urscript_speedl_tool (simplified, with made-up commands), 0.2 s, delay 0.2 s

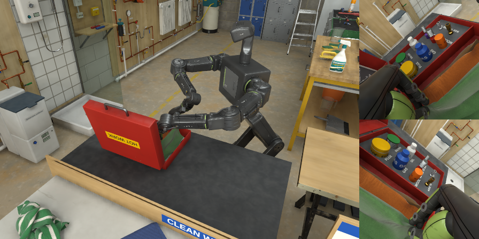R -23 882 1250, -2 100 -5, -91 0 41, 0, tips 15 27 124, 22 41 122, 6 43 123, -10 43 56, -22 42 51. L -122 878 1086, 4 100 6, 78 0 -62, 0, tips 15 -29 123, 22 -43 123, 6 -42 123, -11 -43 56, -22 -42 51. Base. Camera 996, 0 56 83, 100 -1 0

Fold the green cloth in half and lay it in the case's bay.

right: speedl(in_tool([-0.002, -0.034, -0.020, 0.00, -0.01, -0.05]), a=5)
right: rq_move(255)
right: set_thumb([0.000, 0.000, 0.000])
right: set_index([0.000, 0.000, 0.000])
right: set_middle([0.000, 0.000, 0.000])
right: set_ring([0.000, 0.000, 0.000])
right: set_little([0.000, 0.000, 0.000])
left: speedl(in_tool([0.016, 0.033, -0.023, 0.00, 0.01, -0.04]), a=5)
left: rq_move(255)
left: set_thumb([0.000, 0.000, 0.000])
left: set_index([0.000, 0.000, 0.000])
left: set_middle([0.000, 0.000, 0.000])
left: set_ring([0.000, 0.000, 0.000])
left: set_little([0.000, 0.000, 0.000])
set_base([0.000, 0.000, 0.00])
